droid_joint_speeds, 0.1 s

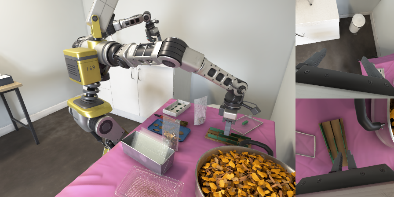R joints 36 105 -75 73 116 -59 39, 209 -682 64, 0 0 -100, -97 -23 0, 16. L joints 111 16 -89 67 90 -85 41, 587 53 348, 40 -8 -91, -21 -98 0, 110. Torso joints 351. Base. Camera -465 -864 520, 65 64 -42, 69 -72 -4

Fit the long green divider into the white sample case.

[-0.01, -0.07, -0.09, -0.09, 0.12, 0.05, 0.00, 0.86, 0.00, 0.00, 0.00, 0.00, 0.00, 0.00, 0.00, 0.00, 0.000, 0.000, 0.000, 0.00]
